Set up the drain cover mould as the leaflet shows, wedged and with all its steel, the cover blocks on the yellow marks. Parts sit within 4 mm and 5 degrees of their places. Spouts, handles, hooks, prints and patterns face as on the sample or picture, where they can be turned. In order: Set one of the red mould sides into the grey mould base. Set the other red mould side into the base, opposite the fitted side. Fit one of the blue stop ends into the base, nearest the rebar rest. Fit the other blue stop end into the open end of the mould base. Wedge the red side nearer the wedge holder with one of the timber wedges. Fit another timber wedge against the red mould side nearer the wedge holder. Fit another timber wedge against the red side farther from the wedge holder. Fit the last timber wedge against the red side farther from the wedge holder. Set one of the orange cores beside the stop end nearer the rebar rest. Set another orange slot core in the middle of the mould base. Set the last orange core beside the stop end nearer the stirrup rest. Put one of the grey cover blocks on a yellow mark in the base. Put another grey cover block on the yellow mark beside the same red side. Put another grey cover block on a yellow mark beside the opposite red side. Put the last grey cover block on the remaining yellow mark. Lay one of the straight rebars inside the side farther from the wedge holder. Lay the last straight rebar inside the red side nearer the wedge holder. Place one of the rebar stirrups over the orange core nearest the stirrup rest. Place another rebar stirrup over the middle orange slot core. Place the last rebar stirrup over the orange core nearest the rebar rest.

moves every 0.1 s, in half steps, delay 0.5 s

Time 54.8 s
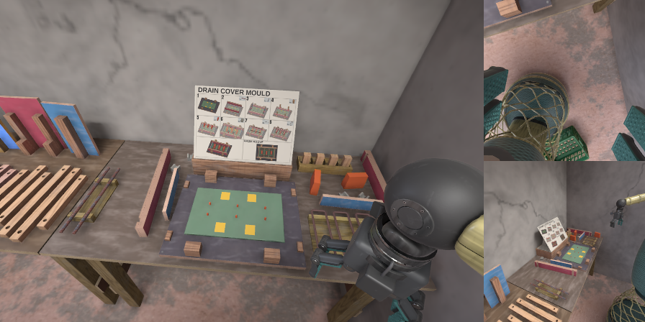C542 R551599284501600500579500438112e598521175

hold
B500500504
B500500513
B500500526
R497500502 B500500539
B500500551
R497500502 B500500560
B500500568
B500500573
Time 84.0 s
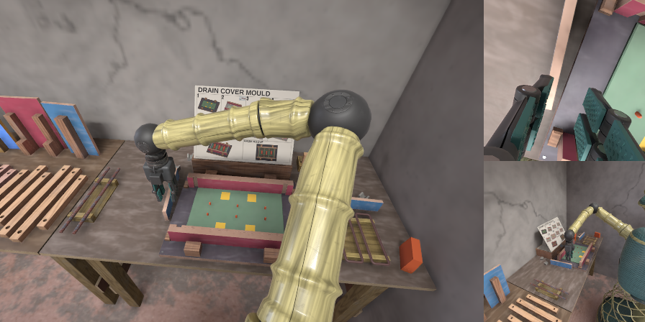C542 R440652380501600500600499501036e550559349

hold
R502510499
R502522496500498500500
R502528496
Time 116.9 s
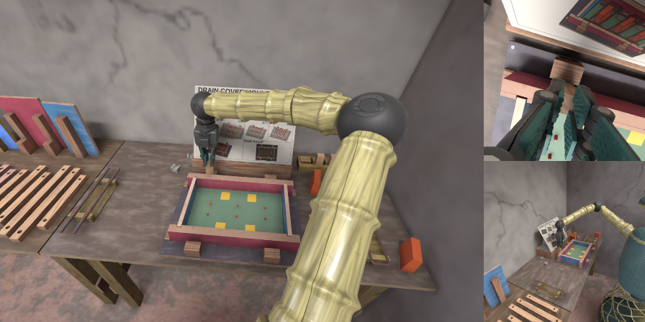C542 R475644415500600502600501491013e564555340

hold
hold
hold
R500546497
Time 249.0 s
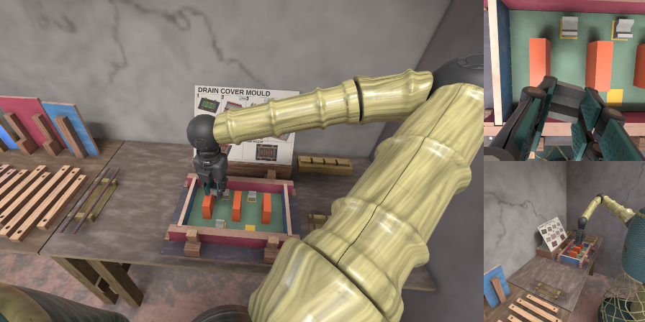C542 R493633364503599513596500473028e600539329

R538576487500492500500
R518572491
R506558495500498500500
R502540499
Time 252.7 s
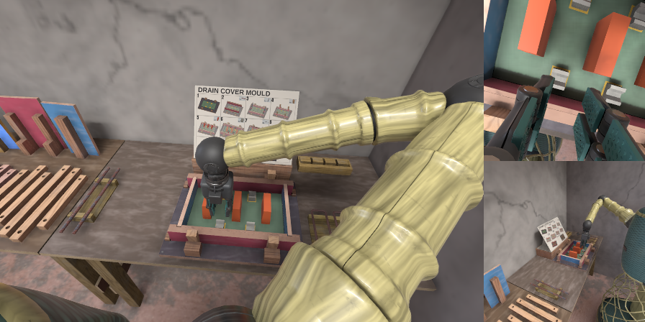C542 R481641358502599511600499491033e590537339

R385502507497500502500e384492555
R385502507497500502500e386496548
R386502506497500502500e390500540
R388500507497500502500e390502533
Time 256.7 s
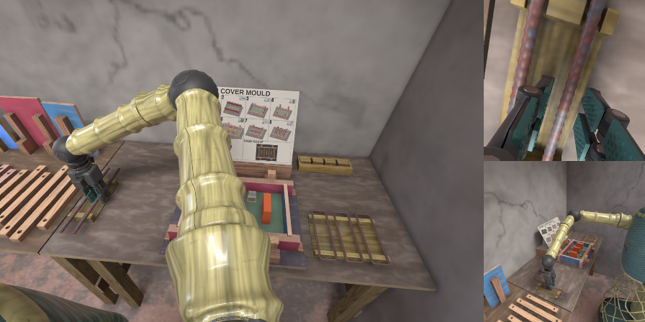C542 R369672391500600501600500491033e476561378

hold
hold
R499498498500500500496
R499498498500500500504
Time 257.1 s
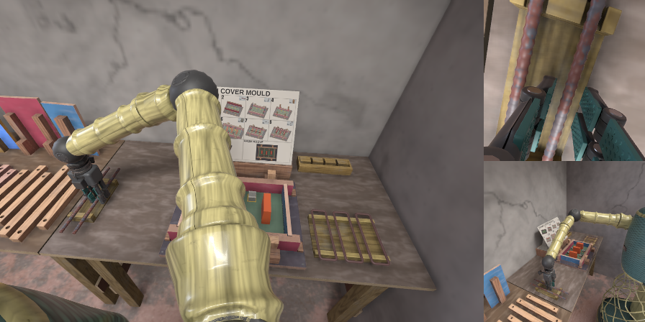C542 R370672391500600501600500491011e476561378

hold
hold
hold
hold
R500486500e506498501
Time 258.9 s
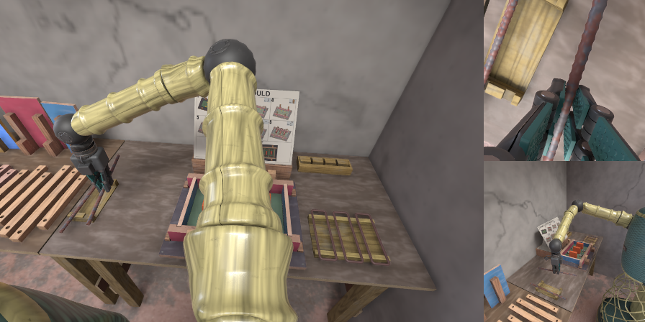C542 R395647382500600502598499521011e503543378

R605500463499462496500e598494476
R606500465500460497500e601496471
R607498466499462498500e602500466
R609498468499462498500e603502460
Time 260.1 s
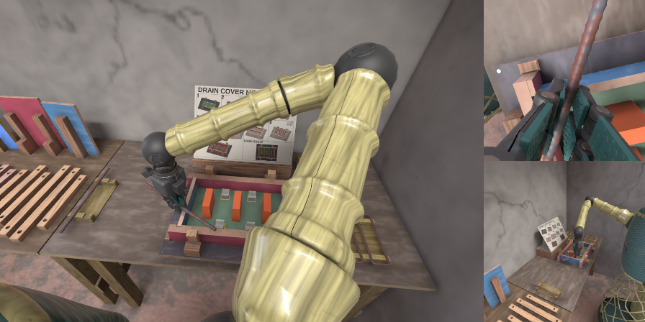C542 R460646362501600504550496586011e570541357

R597528499500474500500
R577546499499482498500
R550554500500488497500e533540465
R526552501e512532489
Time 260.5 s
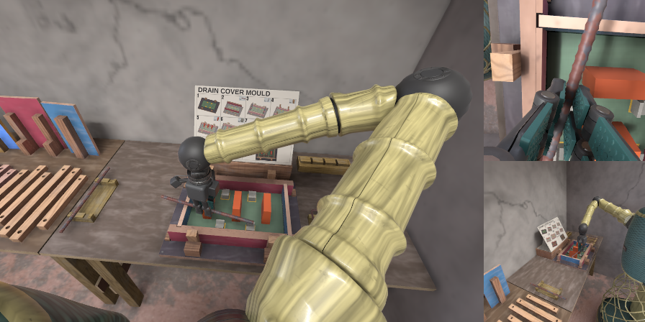C542 R484646359501600504525495597011e595547339

R510538500e500516503
R504522499
R502510499
hold
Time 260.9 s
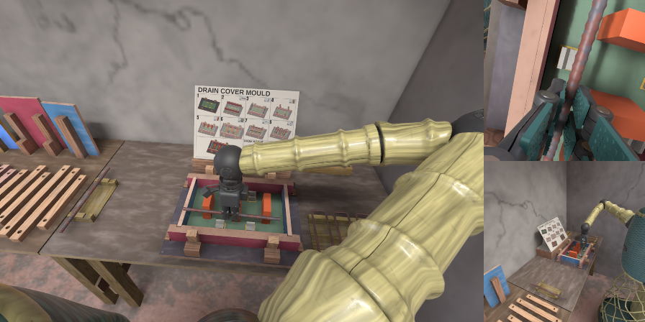C542 R501656359500600505509495599011e608556324

hold
hold
R496508498
R494520499
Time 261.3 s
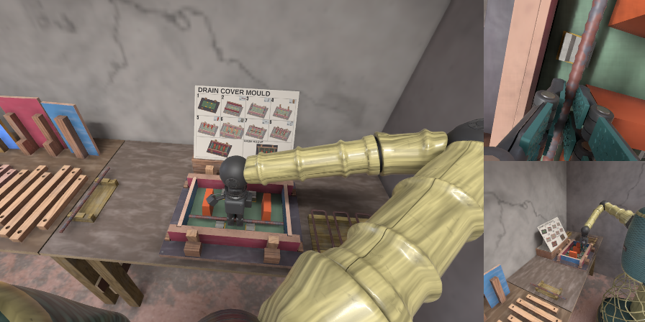C542 R502661359501600505509495599011e609558324

R497528500
R499526498
R500520500
R500514500500500500510
R499506498500500500507
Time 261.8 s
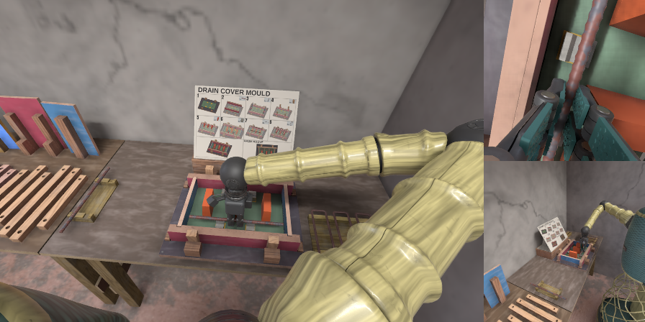C542 R502663359501600505509495599011e608559326

R499500498
hold
hold
hold
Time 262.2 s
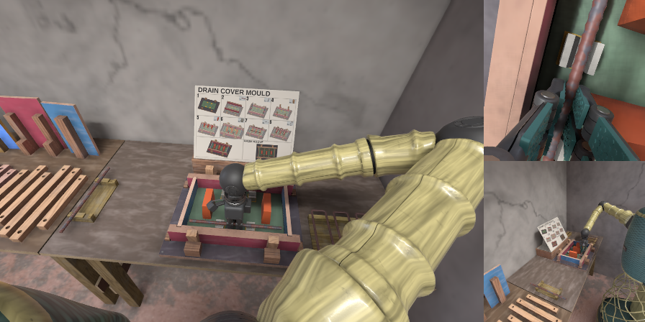C542 R502669359501600505509495599011e606560328

R497486500
R497470500
R493446500e509490486
R483428500500502500500
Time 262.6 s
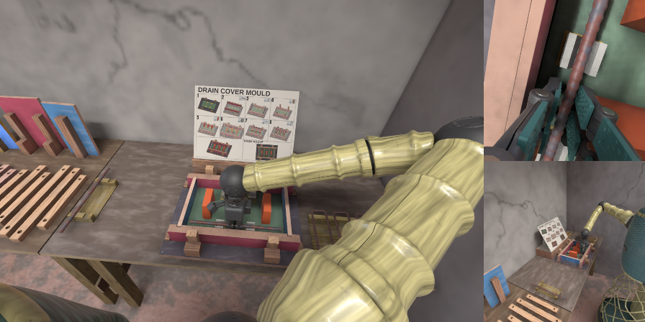C542 R502669359501600505509495599018e606560328

R460422500500506500500
R436428501500512500515
R414444502499522498500e431448572
R402462504499530498500e408452587
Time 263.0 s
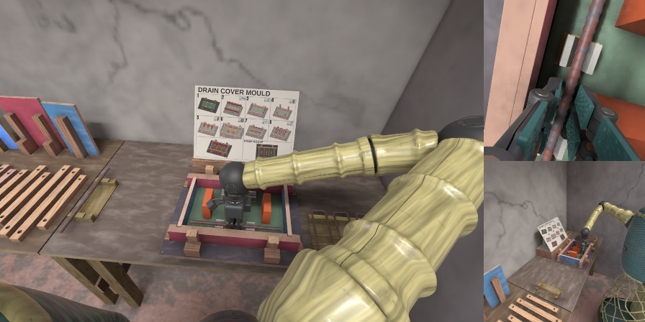C542 R501660359500600505509495599018e607558326

R395480504498532501500e395458590
R394488505498534501500e394464585
R394496502498536501500e392474579
R392498504501538502500e387480573
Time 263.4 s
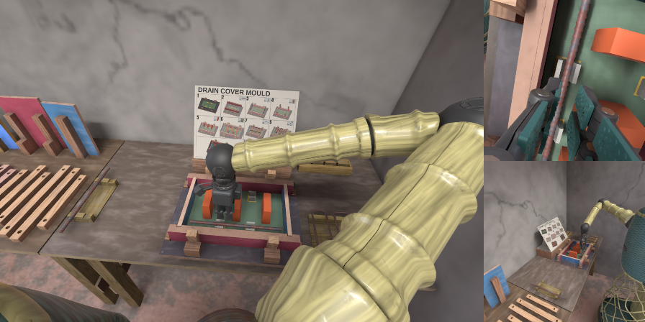C542 R486647359501600505521495598033e599549334

R391500505500536503500e388486564
R392500504500534503500e389490556
R392500504498536501500e389494552
R394502505500536503500e390498543
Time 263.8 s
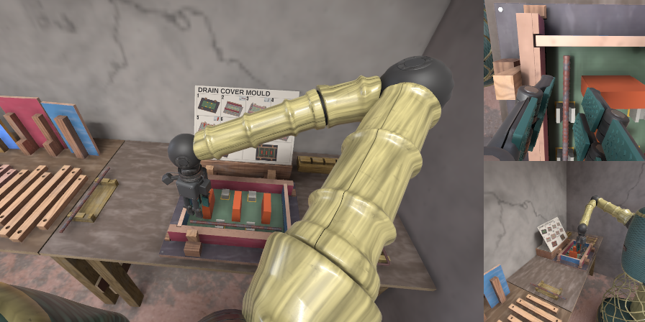C542 R466644360502600504543496590033e576541353

R391500505500536503500e391498538
R391500505500536503500e391500532
R394500505501536502500e395502527
R394500505501536502500e396504521
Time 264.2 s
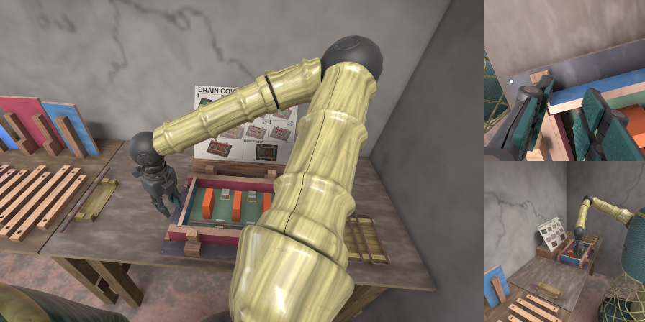C542 R443644361503600503565496576033e551538366

R394502505500534503500e399506516
R392500506500534503500e401506512
R392500506501536502500e400506508
R392500504502536503500e402508504
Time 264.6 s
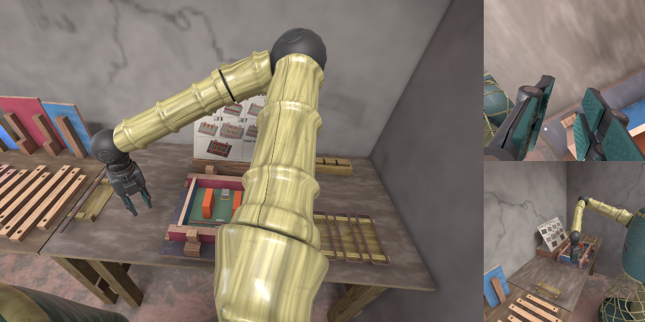C542 R417645362503600502585497552033e527537374

R392502504502536503500e402510499
R394506505501536502500e402512496
R394512505501534502500e402520494
R396520506502530503500e407520490
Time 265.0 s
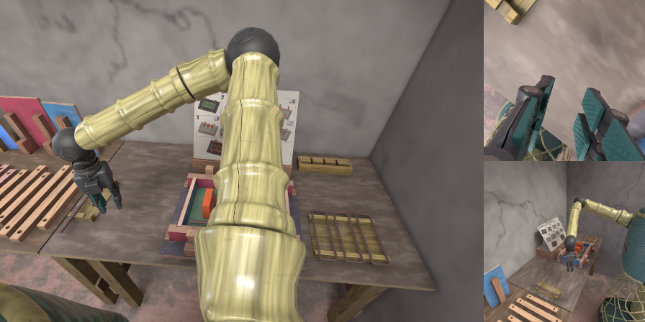C542 R393645363502600501596498528033e504539376

R409534506501524502500e414530490
R426542506501516502500e428536491
R451548505501508502500e451536495
R471546505501504502500e470530497
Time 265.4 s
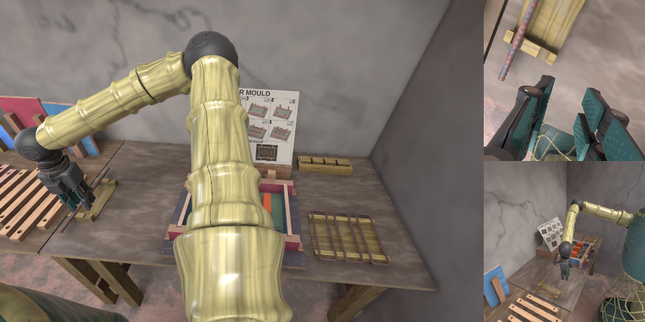C542 R370646364501600501600499502033e482542376

R488534504
R497522502501500502500
R501510502
hold
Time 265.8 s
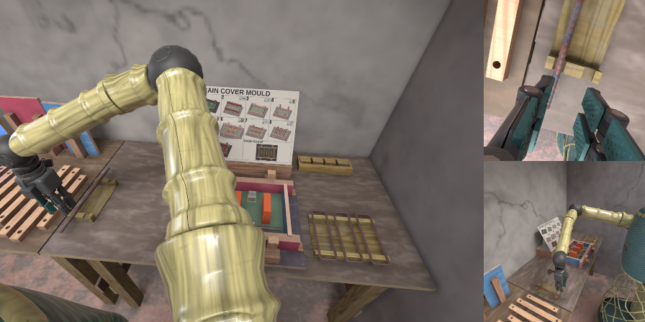C542 R356656364501600501600499492033e466549374

R501500502
hold
hold
hold
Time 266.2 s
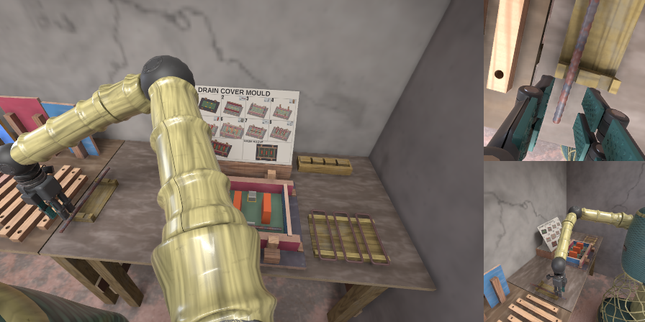C542 R355660365501600501600499491033e464552374

R501502512
R505504529
R507508555e516520508
R508512577e517528510
R508516587e513526508
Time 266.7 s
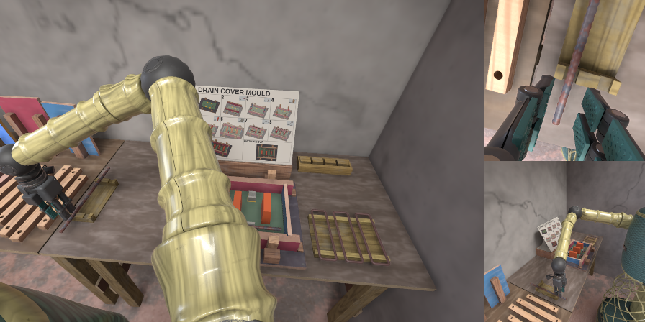C542 R355660365500600501600500491033e464552374

R508516587e512524506
R507518570e506526505
R506522551
R502528529
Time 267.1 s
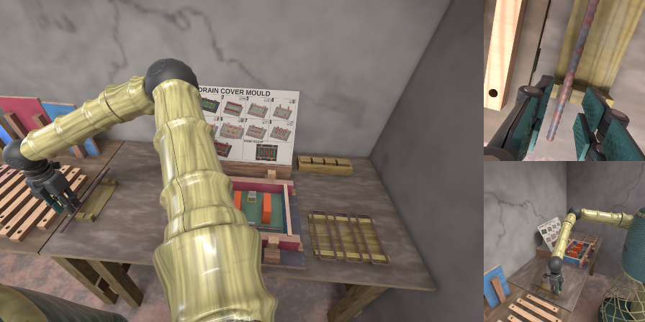C542 R356661376501600501600499491033e466556375

R500534510
R500530500
R500520500
R500508500
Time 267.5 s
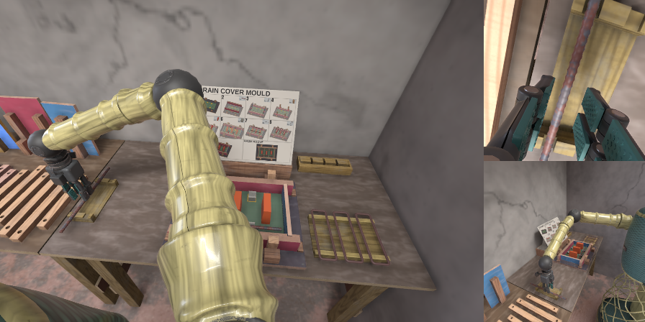C542 R358665391501600500600499491033e467561376

hold
R500500500
R500500500500500500474
hold
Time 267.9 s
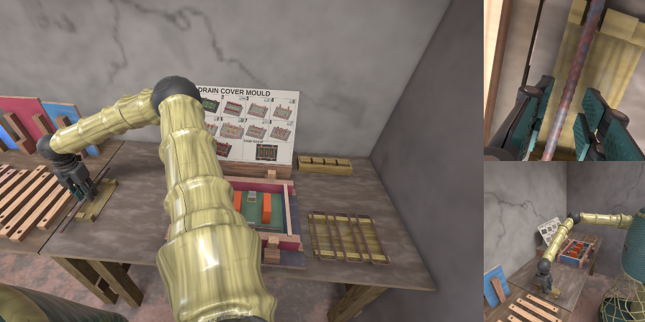C542 R358672392501600501600499491033e466564376

hold
hold
hold
hold
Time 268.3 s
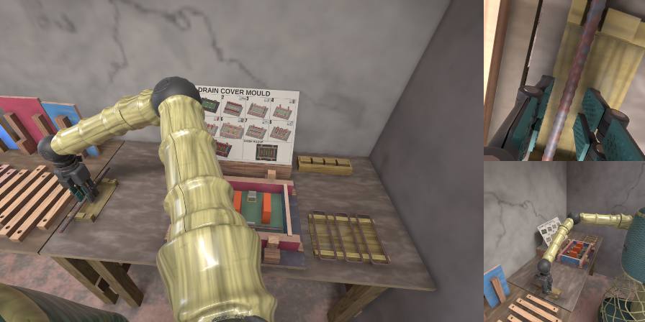C542 R358672393501600501600500491027e466564376

R499500498500500500504
hold
hold
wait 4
R500486500e508496501
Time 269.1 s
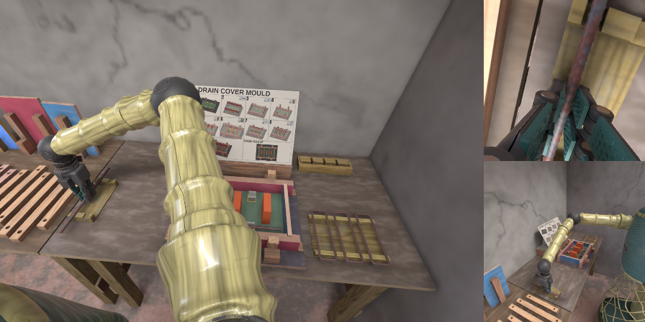C542 R358672392501600501600499491011e466564376

R500470500e511488502
R503444500e518470501
R510420500500498500500e523450500
R524404499500494500500e540442503
R540404500500490500500e555440503
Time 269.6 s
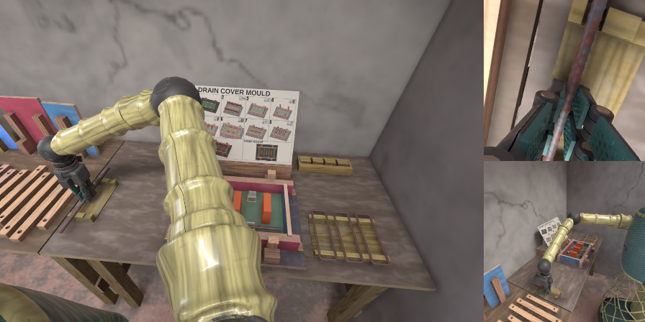C542 R358671392501600501600499491011e466564376

R563416500500482500500e572446506
R580432500497474500500e588454506
R593450500497470500500e600468507
R601468501500466500500e604476504
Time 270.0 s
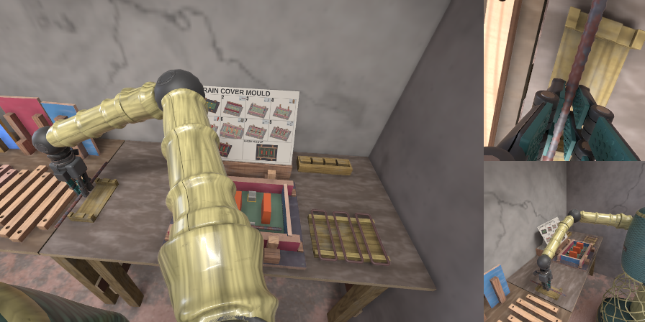C542 R359659392500600501600500492011e472555376

R607484502500464500500e604486502
R608492501497466500500e606490498
R611498501497466500500e606498495
R611500501499466498500e608502491
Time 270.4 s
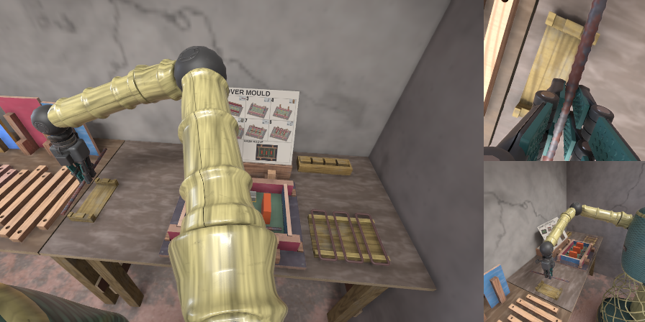C542 R374642392500600501600500508011e490545378

R611500501499466498500e608504486
R608500501499466498500e607504482
R608500501497466500500e603504477
R608500501497468500500e602506473
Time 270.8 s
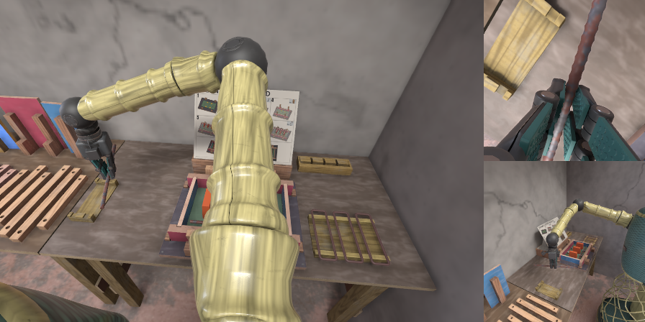C542 R396639393499600501595501533011e513543377

R607498502500468500500e601508468
R610498502500466500500e602508463
R610498500499466498500e601510458
R607500499497468500500e596512455
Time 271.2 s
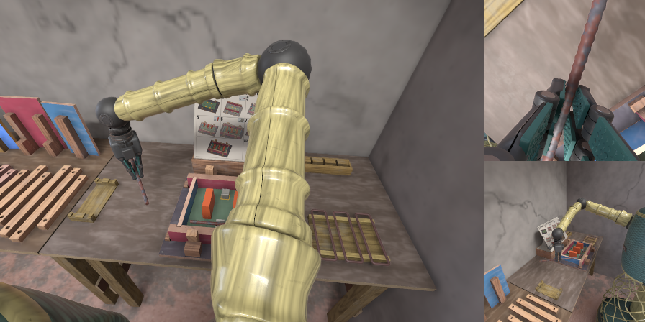C542 R422639393498600500581501558011e536544373

R607500502497466500500e594512452
R607498502499466498500e593514447
R607498502500468500500e588514444
R607500502500468500500e587518439
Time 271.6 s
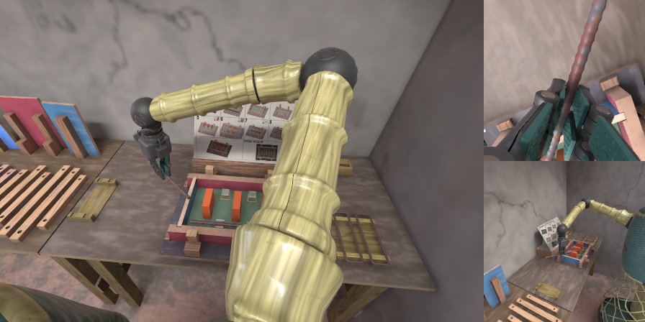C542 R446639393498600500565502576011e558546365

R606504500499466498500e578520441
R606516500499466498500e573524440
R600530502499470498500e563526445
R594542502499472498500e560534447
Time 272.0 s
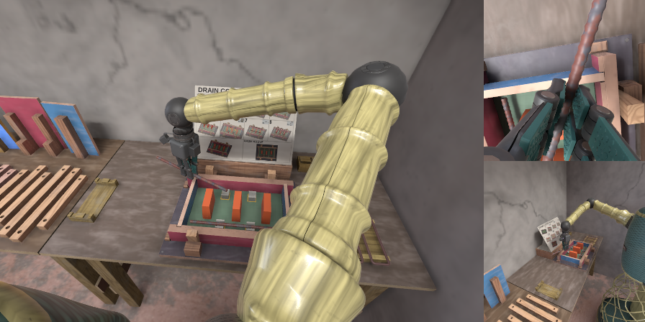C542 R469639394498600498543502590011e578549354

R573556500499480498500
R553564500502488499500
R530562500
R514550499
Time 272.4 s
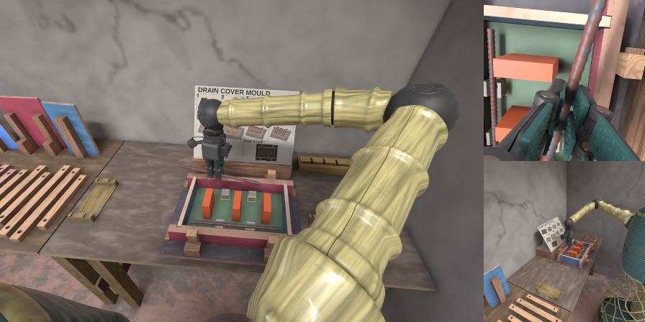C542 R492643394499600497520503598011e595554341

R504534499500500500500
R500520500
R500508500
hold
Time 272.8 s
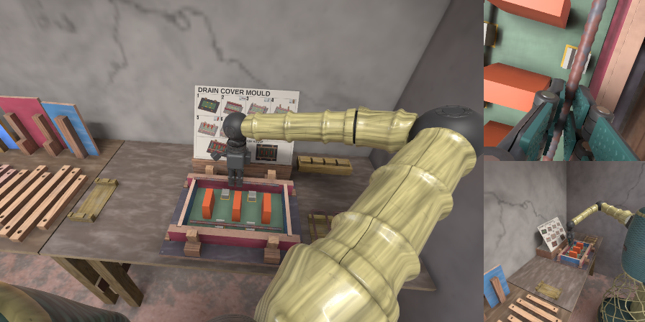C542 R504656394500600497509503600011e601560335

hold
hold
hold
R497508500
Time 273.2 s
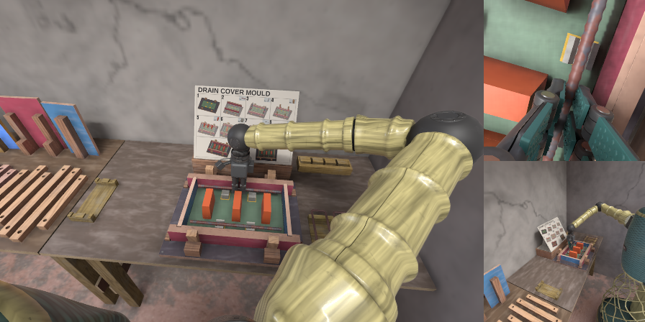C542 R505662394499600497509503600011e600562336

R496518501499498498500e496510508
R497524500
R497522500
R499516498
R499510498500500500510
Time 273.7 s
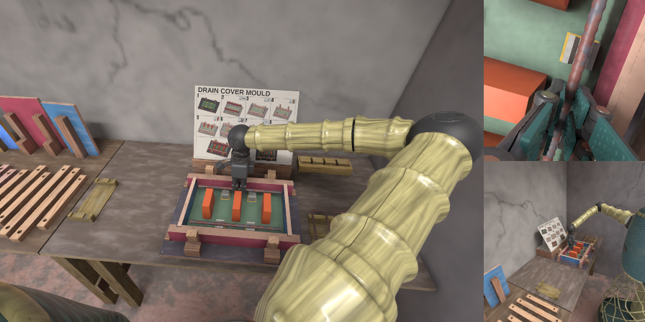C542 R505663394500600497509503600011e600562336

R500506500500500500507
hold
hold
hold
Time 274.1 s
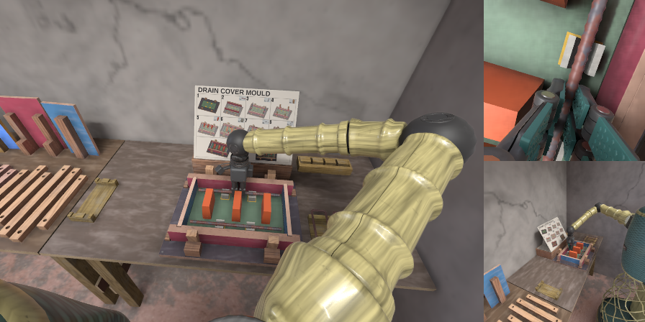C542 R505668395500600496508503600011e599564338

hold
R499488498
R499472498
R500448497
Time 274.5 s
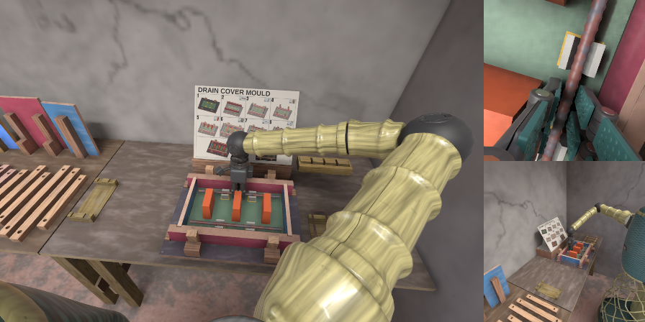C542 R505668395500600496508504600018e599564338

R504426495500504500500
R517412490500510500500e531486461
R531410481500520500540
R551420471500536500540
R568434464500548500540
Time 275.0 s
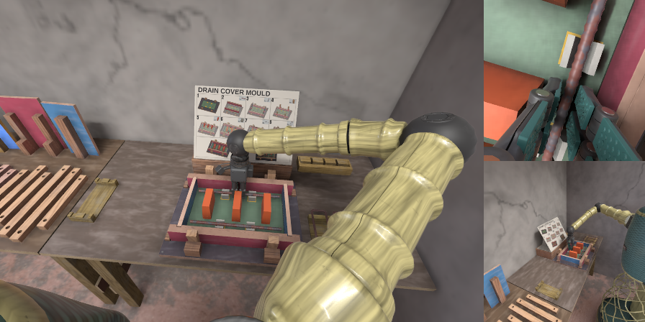C542 R505663394500600497508503600018e600562336

R579454455500554500522
R587470452500558497500
R591484451500556497500
R590492450499554498500
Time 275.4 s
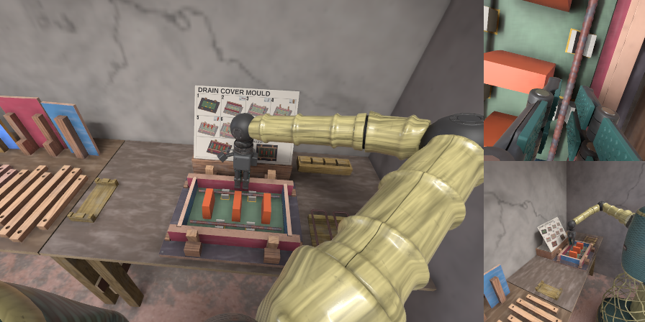C542 R510646391499600497519503598034e608559325

R593498450499554498500
R594500449500552497500
R593502450500552497500
R591506448500554497500
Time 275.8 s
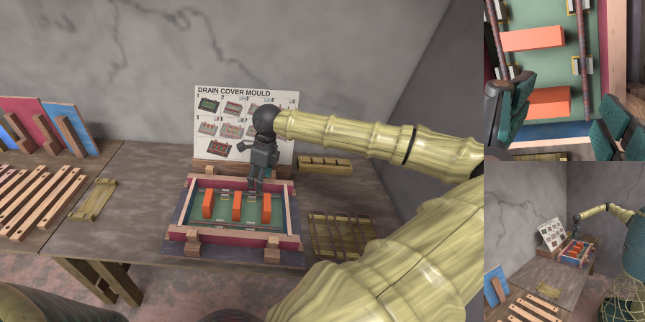C542 R527637382498600499556502583068e621566304

R590512450500554497500
R589522452500556497500
R585538456498556497500
R576552458498552497500e500530417
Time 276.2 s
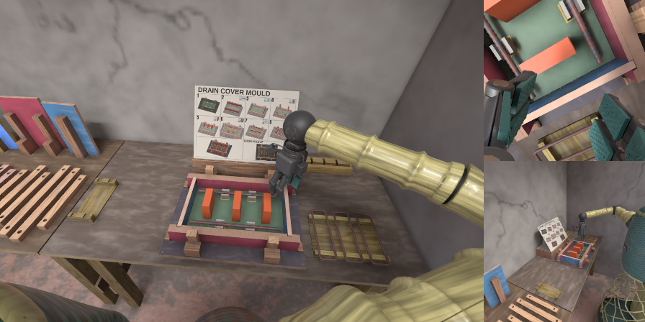C542 R550637370498600500586501551068e629579279

R557562469500538497500
R539568478500524497500
R520562487499512498500
R509550496
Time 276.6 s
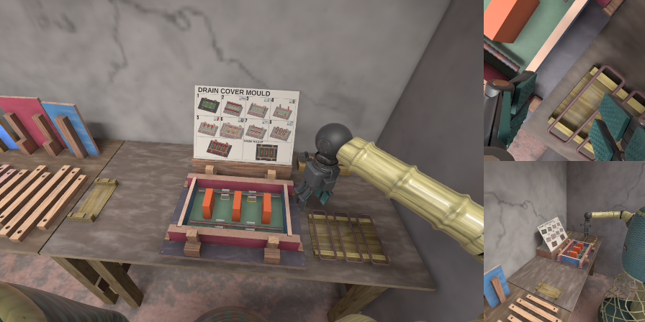C542 R566640361499600501598501518068e631591257

R503534498
R502520499
R499508498
hold
